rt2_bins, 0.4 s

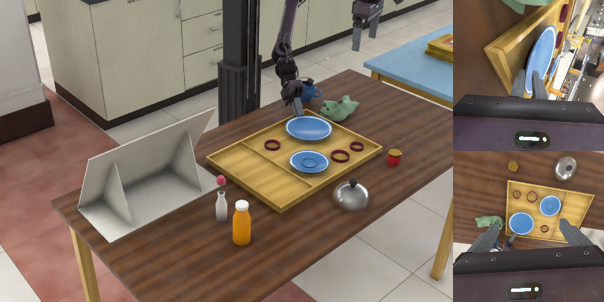R 477 -217 430, 1 0 -100, -1 -100 0, 110. L 225 -98 36, 66 -57 -49, 42 -27 87, 12. Base. Camera 1028 -1697 1062, -48 68 -56, 82 58 -1

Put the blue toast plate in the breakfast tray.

0 147 140 72 125 105 119 96 114 144 158 132 129 124 226 128 128 128
